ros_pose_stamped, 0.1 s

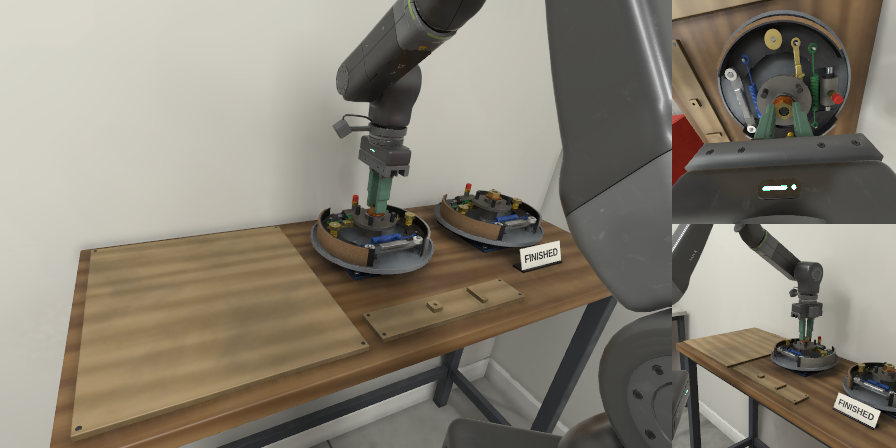R 562 240 102, 0 0 -100, 86 52 0, 23. Base. Camera -142 242 386, 90 9 -43, 15 -99 9
pose: {position: {x: 0.5621, y: 0.2399, z: 0.1020}, orientation: {x: 0.491, y: 0.871, z: -0.001, w: 0.000}}
gripper: {position: 0.0233}
base: {forward: 0.0000, left: 0.0000, turn_left: 0.000}

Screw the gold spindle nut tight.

pose: {position: {x: 0.5626, y: 0.2396, z: 0.1020}, orientation: {x: 0.688, y: 0.726, z: -0.002, w: 0.000}}
gripper: {position: 0.0003}
base: {forward: 0.0001, left: -0.0001, turn_left: 0.000}
